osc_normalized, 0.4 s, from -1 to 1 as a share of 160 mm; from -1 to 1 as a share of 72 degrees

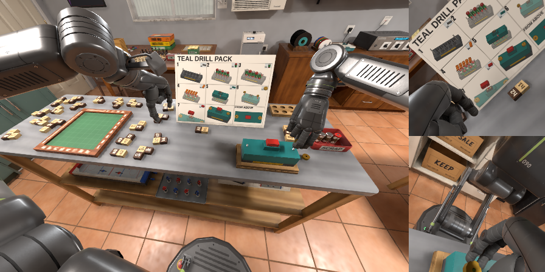R 489 -159 83, 0 0 -100, -99 17 0, 16, tips 15 30 124, 24 61 125, 6 61 125, -10 43 55, -22 42 50. L 420 262 171, 0 0 -100, -100 0 0, 39, tips 15 -9 124, 15 -83 125, 7 -43 74, -10 -40 66, -22 -39 60. Base. Head 18 40. Camera 134 27 418, 64 24 -73, 31 -95 -4

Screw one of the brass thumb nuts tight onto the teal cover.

[0.003, 0.003, -0.047, 0.000, 0.000, 0.000, 0.98, 0.000, 0.000, 0.000, 0.000, 0.000, 0.000, 0.000, 0.000, 0.000, 0.000, 0.000, 0.000, 0.000, 0.000, 0.000, 0.000, 0.000, 0.000, 0.000, 0.000, 0.000, 0.18, 0.000, 0.000, 0.000, 0.000, 0.000, 0.000, 0.000, 0.000, 0.000, 0.000, 0.000, 0.000, 0.000, 0.000, 0.000, 0.000, 0.000, 0.000, 0.000, 0.000]
